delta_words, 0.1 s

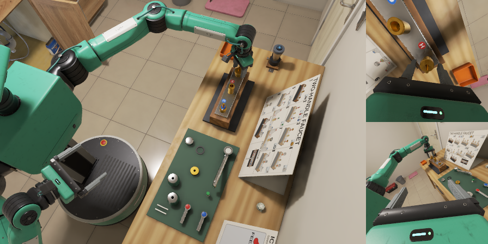R -337 757 249, 61 35 71, 68 23 -69, 110. L 182 1014 753, 0 100 -1, -41 1 91, 56. Base. Camera 1937, -7 90 44, 100 7 0

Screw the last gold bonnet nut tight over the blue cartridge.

R right 0 tipaway 0 L up 4 tipaway 0 B500500500
